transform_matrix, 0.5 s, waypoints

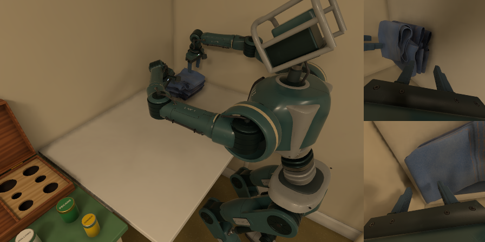R 670 -273 901, 19 -16 -97, 2 99 -16, 62. L 632 -35 879, 22 -59 -78, -3 80 -61, 48. Base. Camera -158 724 1465, 54 -59 -60, -73 -68 1
right matrix: -0.981 0.020 0.191 0.670 -0.011 0.987 -0.157 -0.273 -0.192 -0.156 -0.969 0.901; gripper: 0.062
left matrix: -0.975 -0.025 0.219 0.632 -0.152 0.795 -0.587 -0.035 -0.159 -0.606 -0.779 0.879; gripper: 0.048
base: 0.000 0.000 0.000

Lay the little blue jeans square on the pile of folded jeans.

right matrix: -0.988 -0.024 0.150 0.636 -0.033 0.998 -0.061 -0.199 -0.149 -0.066 -0.987 1.005
left matrix: -0.977 -0.039 0.211 0.613 -0.143 0.852 -0.504 0.042 -0.161 -0.522 -0.837 0.942
